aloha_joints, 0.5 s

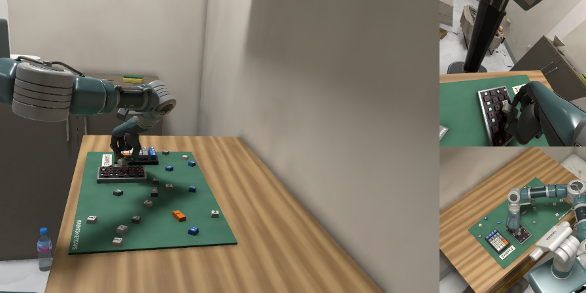R joints 85 32 -97 88 123 -78 -91, 460 -18 51, 1 1 -100, -78 63 0, 5, tips 18 32 107, 19 60 108, 7 44 64, -10 42 58, -22 41 52. Torso joints 648. Base. Camera 634 -1065 463, 8 95 -32, 99 -5 9
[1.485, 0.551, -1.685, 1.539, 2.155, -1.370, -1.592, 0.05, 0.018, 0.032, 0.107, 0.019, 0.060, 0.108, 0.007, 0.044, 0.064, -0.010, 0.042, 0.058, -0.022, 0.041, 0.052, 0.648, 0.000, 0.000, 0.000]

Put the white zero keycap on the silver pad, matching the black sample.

[1.531, 0.386, -1.760, 1.615, 2.093, -1.673, -2.047, 0.00, 0.018, 0.037, 0.105, 0.019, 0.055, 0.106, 0.007, 0.044, 0.064, -0.010, 0.042, 0.057, -0.021, 0.040, 0.053, 0.646, 0.000, 0.000, 0.000]
